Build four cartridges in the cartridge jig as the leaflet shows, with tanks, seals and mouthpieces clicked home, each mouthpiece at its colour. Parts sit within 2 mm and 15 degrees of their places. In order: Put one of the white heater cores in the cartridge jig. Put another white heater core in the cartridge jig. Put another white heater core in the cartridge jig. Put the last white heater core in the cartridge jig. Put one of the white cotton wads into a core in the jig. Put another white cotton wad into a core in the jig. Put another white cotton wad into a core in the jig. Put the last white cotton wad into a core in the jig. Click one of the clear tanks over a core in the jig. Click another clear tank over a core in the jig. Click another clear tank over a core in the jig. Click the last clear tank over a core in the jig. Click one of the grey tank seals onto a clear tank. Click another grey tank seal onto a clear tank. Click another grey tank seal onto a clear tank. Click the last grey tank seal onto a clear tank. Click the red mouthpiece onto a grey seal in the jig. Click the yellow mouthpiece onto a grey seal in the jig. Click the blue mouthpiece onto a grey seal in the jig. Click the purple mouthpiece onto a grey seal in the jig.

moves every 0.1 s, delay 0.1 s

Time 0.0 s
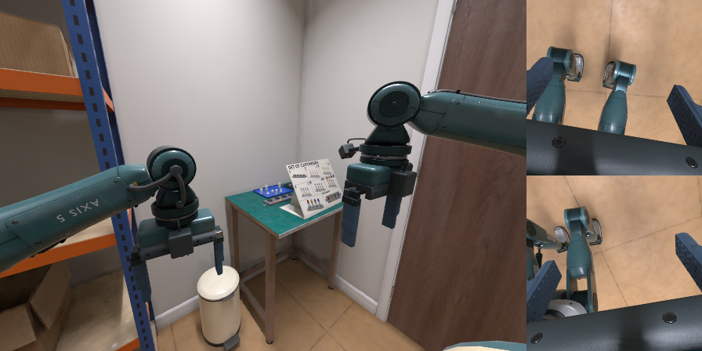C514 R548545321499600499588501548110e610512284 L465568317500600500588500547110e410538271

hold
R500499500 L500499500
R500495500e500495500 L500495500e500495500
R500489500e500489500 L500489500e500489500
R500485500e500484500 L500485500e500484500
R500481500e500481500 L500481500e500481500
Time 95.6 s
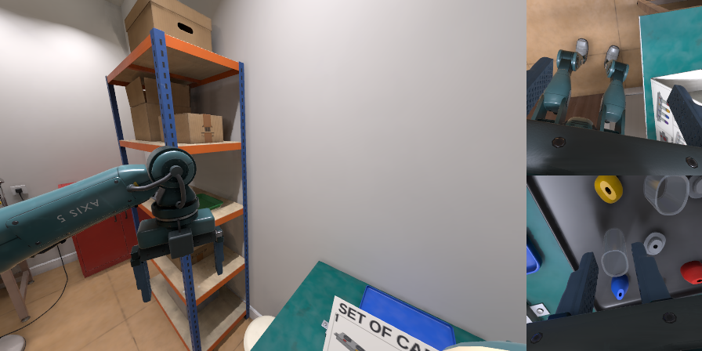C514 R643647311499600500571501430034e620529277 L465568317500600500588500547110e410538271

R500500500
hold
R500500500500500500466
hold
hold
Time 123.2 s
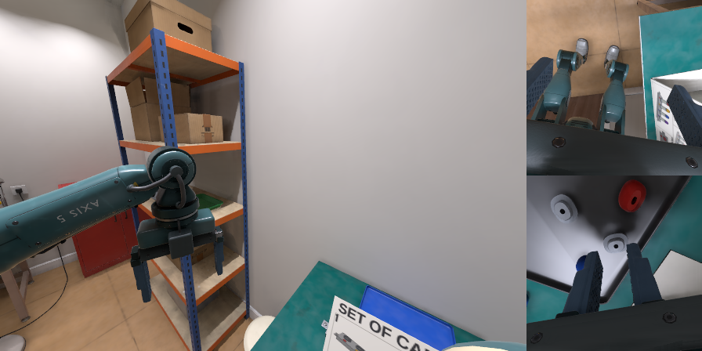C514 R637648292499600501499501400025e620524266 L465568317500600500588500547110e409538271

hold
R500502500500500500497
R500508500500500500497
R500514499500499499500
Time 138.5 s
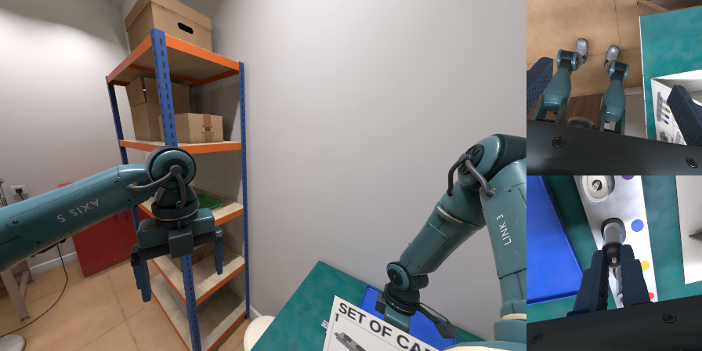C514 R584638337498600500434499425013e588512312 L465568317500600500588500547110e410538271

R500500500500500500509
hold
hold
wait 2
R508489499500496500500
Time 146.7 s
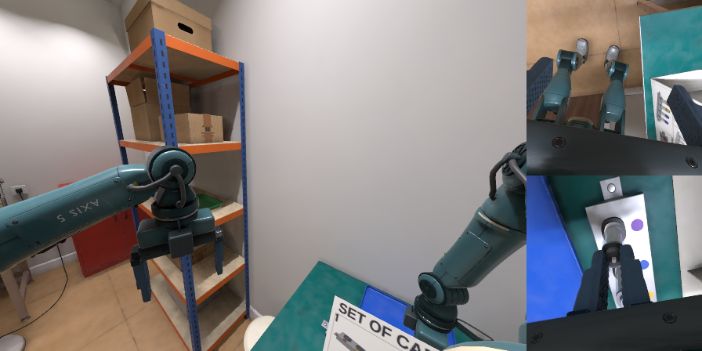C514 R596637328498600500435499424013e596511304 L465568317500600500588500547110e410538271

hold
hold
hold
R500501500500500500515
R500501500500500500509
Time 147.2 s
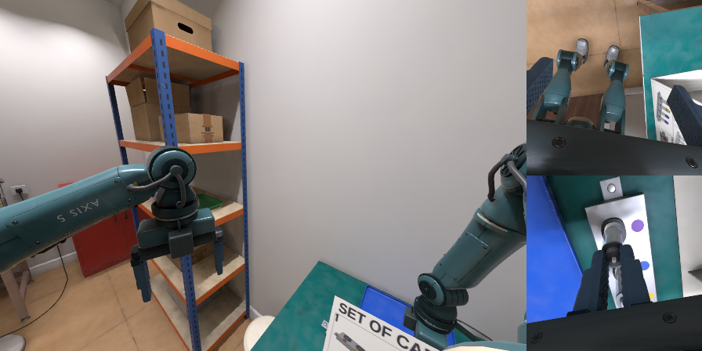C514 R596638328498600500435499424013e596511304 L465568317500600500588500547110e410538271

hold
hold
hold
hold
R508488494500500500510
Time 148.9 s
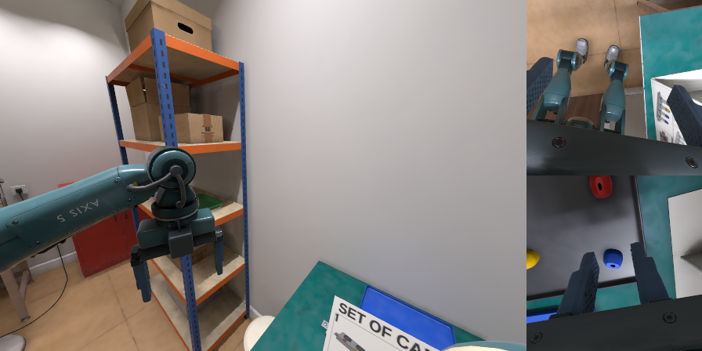C514 R639641292499600501437500423032e618518267 L465568317500600500588500547110e410538271

R516519486e508520491
R507512494e505513496
R502504498e502505499
Re500500501
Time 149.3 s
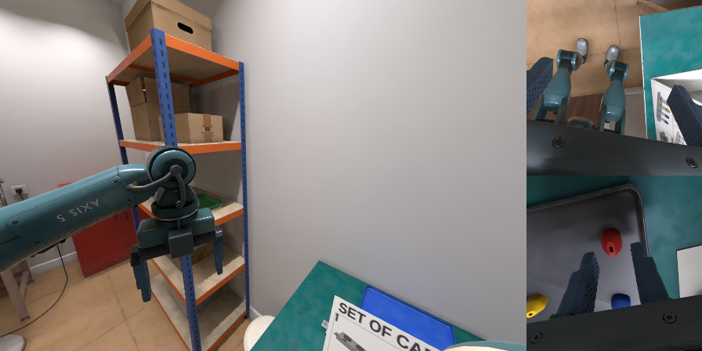C514 R647648285499600501437500422032e621526262 L465568317500600500588500547110e409538271

hold
R500501501
R501509501
R502517501500501500500
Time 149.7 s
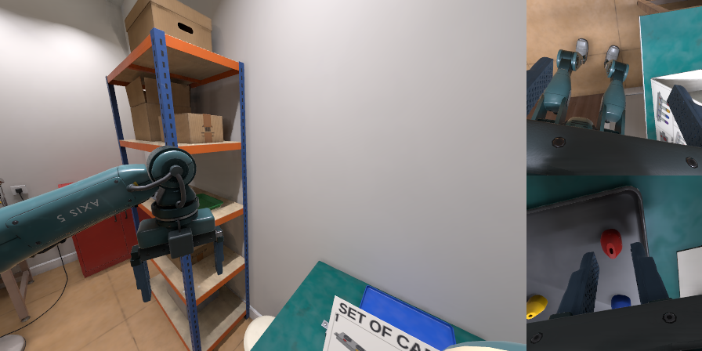C514 R647648285499600501437500422032e622526262 L465568317500600500588500547110e410538271

R502519501
R501515501
R500508500
R500502500
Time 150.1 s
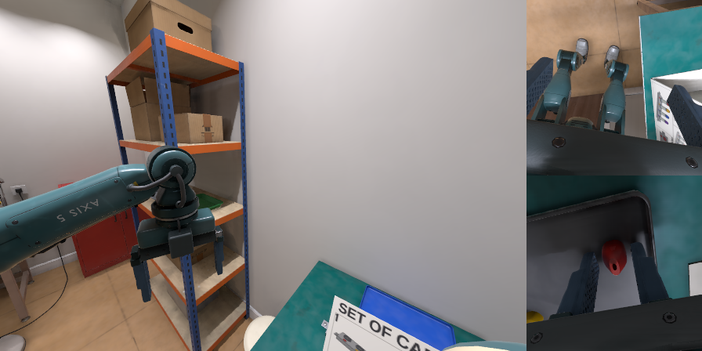C514 R648655285499600501436500423032e623533264 L465568317500600500588500547110e409538271

hold
hold
R500500500500500500468
hold
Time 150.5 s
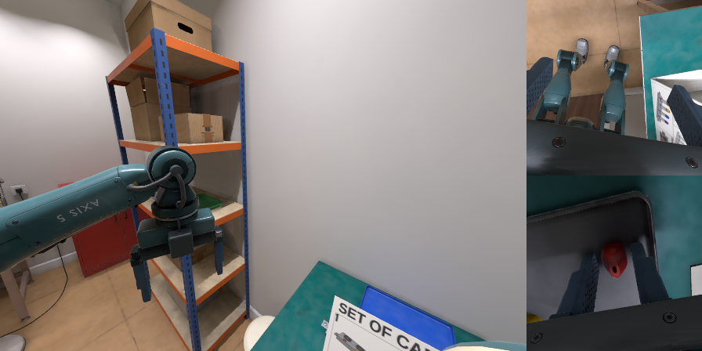C514 R648656285499600501436500423032e623533264 L465568317500600500588500547110e410538271

hold
hold
hold
hold
R497486506500492499500
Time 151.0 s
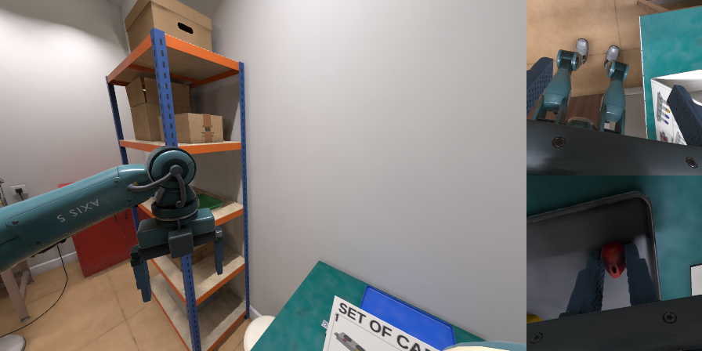C514 R648656285499600501436500423021e623533264 L465568317500600500588500547110e410538271

R493473514500483499500
R488474524500475500500
R483483534500469501500
R481489539499467500500
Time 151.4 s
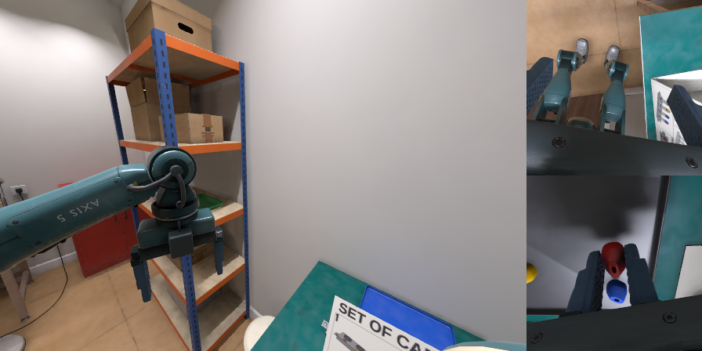C514 R644646294500600501462501408021e621526265 L465568317500600500588500547110e410538271

R480491541500467500500
R478492540500467500500
R476492539500467500500
R475492537500467500500
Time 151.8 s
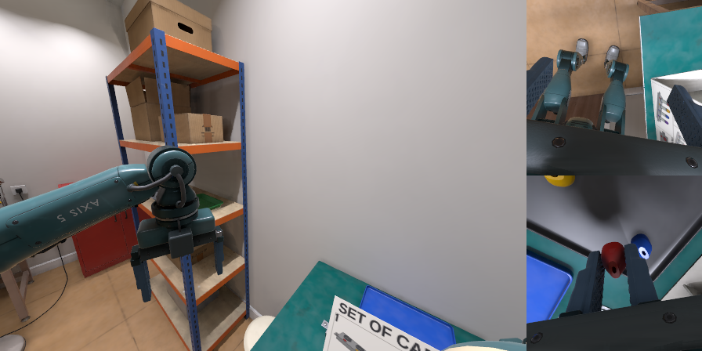C514 R634642311500600500512500401021e620525270 L465568317499600500588500547110e410538271

R473492536500467500500
R472492535500467500500
R470492533500467501500
R468492531500467501500
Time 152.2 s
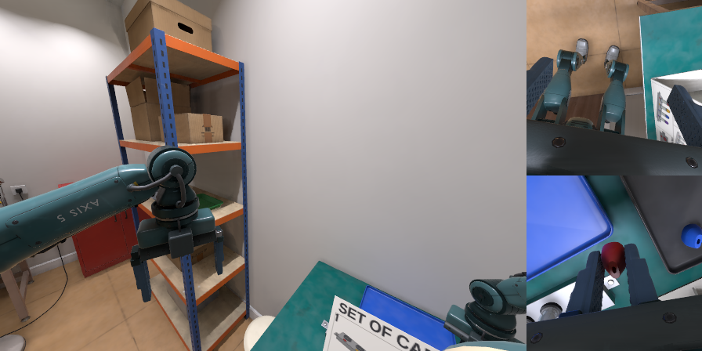C514 R622639327499600500560500420021e620527276 L465568317499600500588500547110e410538271

R466492530501467500500
R464491528501467500500
R463491526500467500500
R462492524500467500500
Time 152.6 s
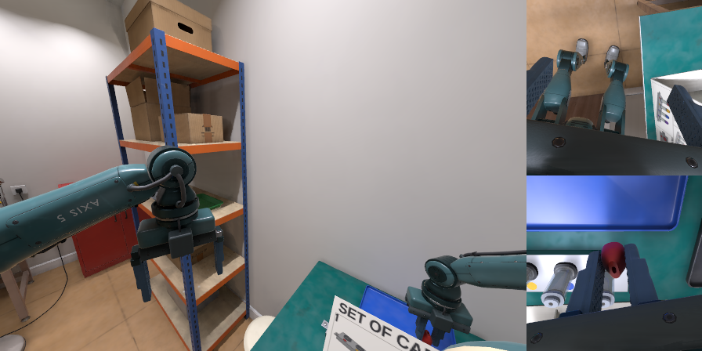C514 R606635339499600500592501460021e620532281 L465568317500600500588500547110e410538271

R461492521500467500500
R460492519500468500500
R459492518500468500500
R458493517500467500500
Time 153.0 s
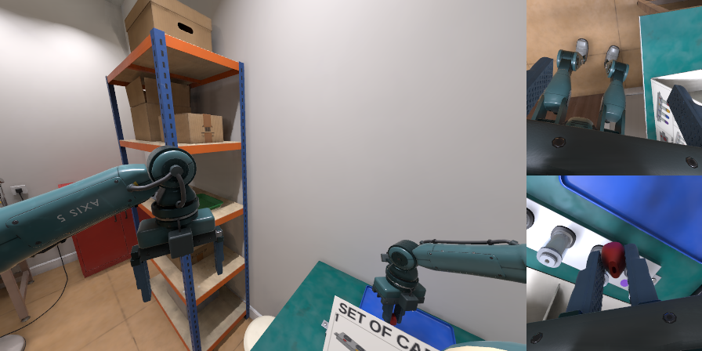C514 R589631348499600500600501510021e619540288 L465568317500600500588500547110e410538271

R457493514500467500500
R456495513500467500500
R458498513500468500500
R468507510500473500500
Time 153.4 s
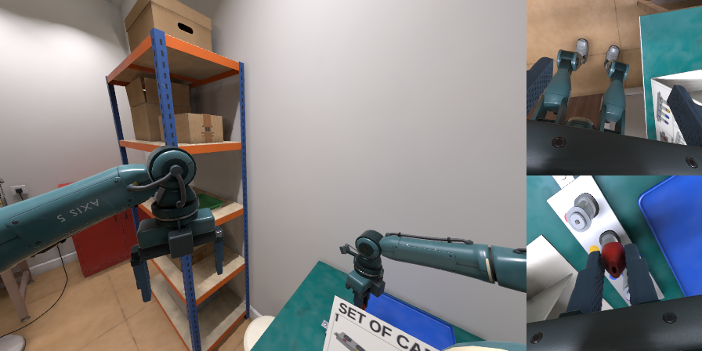C514 R570628355499600500582501558021e615550297 L465568317499600500588500547110e410538271

R479513506500480500500
R490510503500489500500
hold
R500500500
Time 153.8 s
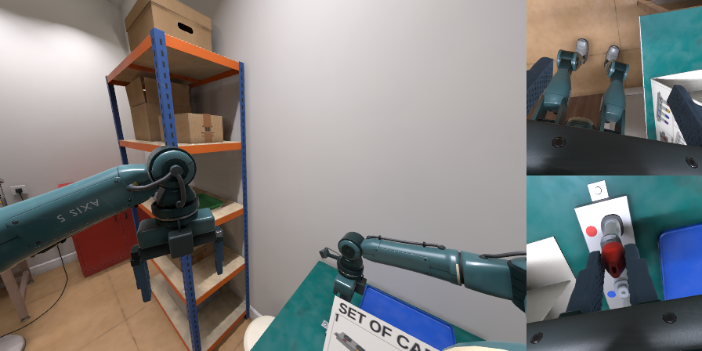C514 R562632357500600499564501576021e610558303 L465568317500600500588500547110e410538271

hold
hold
R499502499
R499504498
R499504498
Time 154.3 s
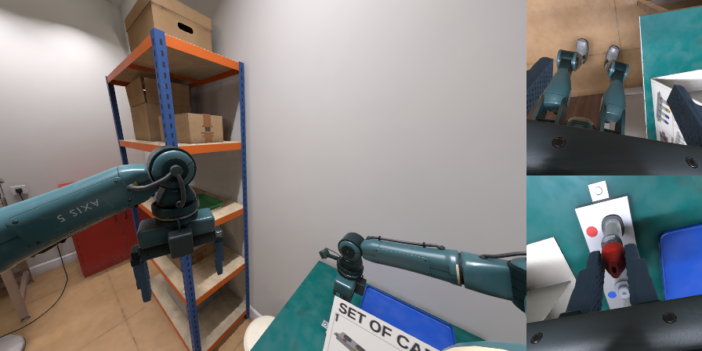C514 R561633357500600499565501576021e610558303 L465568317500600500588500547110e410538271

R500504499
R500505500
R500506500
R500507500
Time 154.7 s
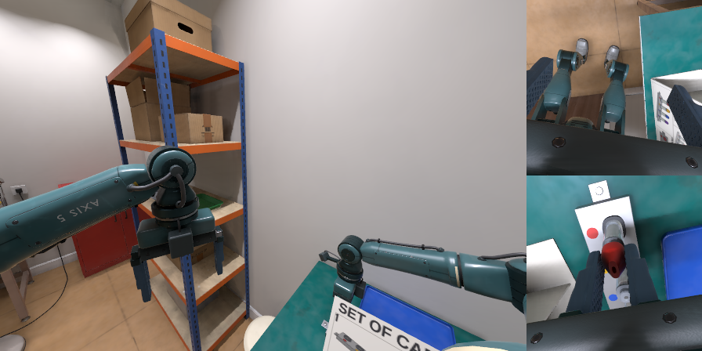C514 R561635356500600499565501576021e610559303 L465568317500600500588500547110e410538271

R500508500
R499509499
R499511499
R500510500
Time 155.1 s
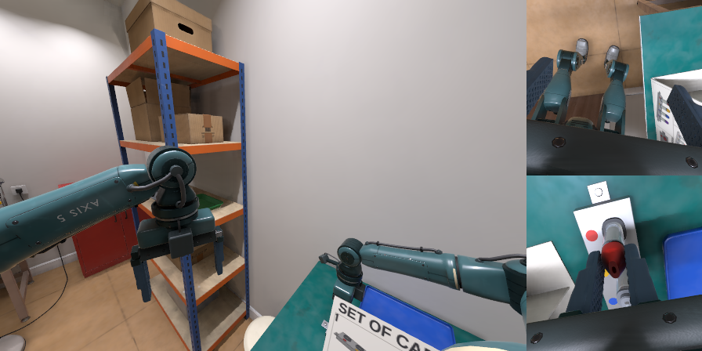C514 R561637357500600500565500576021e610560304 L465568317500600500588500547110e410538271

R500507500
R500502500
R500497499
hold
